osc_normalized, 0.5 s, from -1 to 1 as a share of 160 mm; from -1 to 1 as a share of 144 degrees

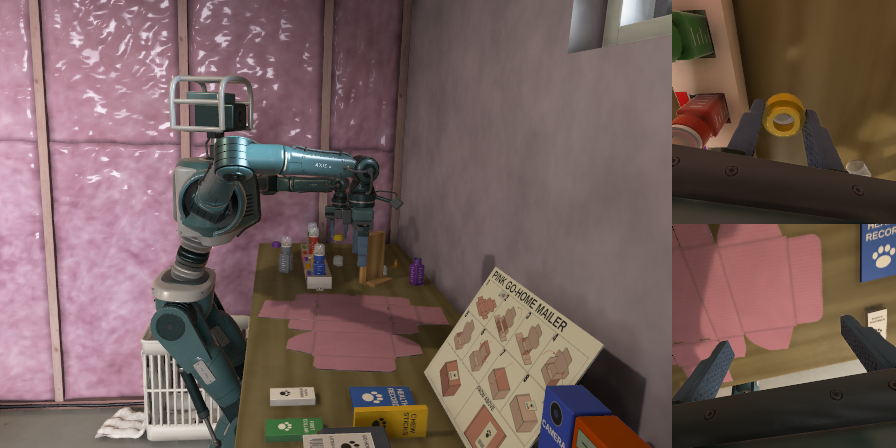R 434 -415 1081, 0 0 -100, 0 -100 0, 110. L 449 437 929, 0 1 -100, 98 -21 0, 39. Base. Camera 283 -1680 1424, 7 98 -21, 100 -6 4

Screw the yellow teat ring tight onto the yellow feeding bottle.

[0.000, 0.000, 0.000, 0.000, 0.000, 0.000, -1.00, -0.324, -0.765, 0.256, 0.000, -0.001, 0.059, 0.47, 0.000, 0.000, 0.000]
